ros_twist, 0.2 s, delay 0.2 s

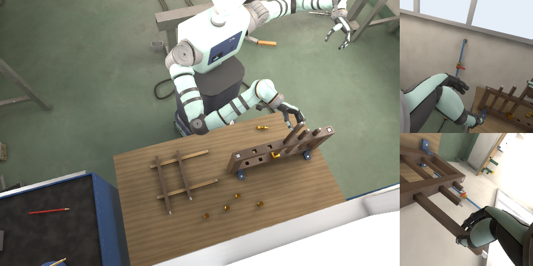R 605 -53 357, 89 -40 -23, 39 92 -6, 11, tips 12 27 105, 18 52 104, 3 51 102. L 409 388 384, 22 -84 -50, -97 -26 0, 56, tips 13 -5 104, 18 -74 106, 4 -74 105. Base. Camera 710 -614 1224, -33 26 -91, 60 80 1

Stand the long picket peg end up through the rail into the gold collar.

right_twist: {linear: {x: 0.002, y: 0.005, z: -0.020}, angular: {x: -0.05, y: 0.00, z: 0.00}}
right_gripper: {position: 0.000}
right_thumb: {thumb_x: 0.000, thumb_y: 0.000, thumb_z: 0.000}
right_index: {index_x: 0.000, index_y: 0.000, index_z: 0.000}
right_middle: {middle_x: 0.000, middle_y: 0.000, middle_z: 0.000}
left_twist: {linear: {x: 0.000, y: 0.000, z: 0.000}, angular: {x: 0.00, y: 0.00, z: 0.00}}
left_gripper: {position: 0.056}
left_thumb: {thumb_x: 0.000, thumb_y: 0.000, thumb_z: 0.000}
left_index: {index_x: 0.000, index_y: 0.000, index_z: 0.000}
left_middle: {middle_x: 0.000, middle_y: 0.000, middle_z: 0.000}
cmd_vel: {linear: {x: 0.000, y: 0.000}, angular: {z: 0.00}}
